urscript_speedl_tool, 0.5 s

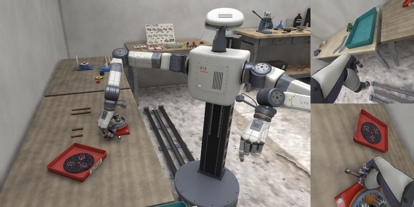R -230 676 1035, 23 94 24, -65 34 -68, 0, tips 15 38 124, 24 53 125, 5 54 124, -10 43 56, -22 42 51. L 330 543 692, 0 100 0, 66 0 76, 32, tips 15 -14 124, 15 -79 126, 6 -43 74, -9 -40 66, -21 -39 60. Base. Camera 705, 0 44 90, 100 1 0

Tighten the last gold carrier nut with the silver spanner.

speedl(in_tool([0.002, 0.010, -0.029, -0.33, 0.00, 0.04]), a=5) # right
rq_move(255) # right
set_thumb([0.000, 0.000, 0.000]) # right
set_index([0.000, 0.000, 0.000]) # right
set_middle([0.000, 0.000, 0.000]) # right
set_ring([0.000, 0.000, 0.000]) # right
set_little([0.000, 0.000, 0.000]) # right
speedl(in_tool([0.000, 0.000, 0.000, 0.00, 0.00, 0.00]), a=5) # left
rq_move(170) # left
set_thumb([0.000, 0.000, 0.000]) # left
set_index([0.000, 0.000, 0.000]) # left
set_middle([0.000, 0.000, 0.000]) # left
set_ring([0.000, 0.000, 0.000]) # left
set_little([0.000, 0.000, 0.000]) # left
set_base([0.000, 0.000, 0.000])
